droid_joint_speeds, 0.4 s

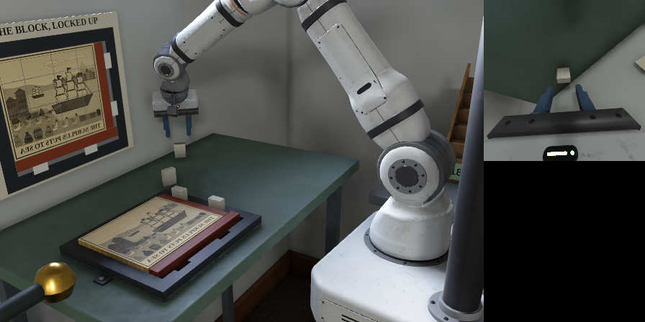R joints -5 31 92 -28 42 -114, 698 -15 77, 31 -29 -91, 68 73 0, 44. Torso joints 359. Base. Camera -201 803 461, 60 -71 -37, -78 -63 -4

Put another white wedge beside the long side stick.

[0.00, 0.05, 0.03, -0.05, -0.08, 0.06, 0.60, 0.000, 0.000, 0.000, 0.000]
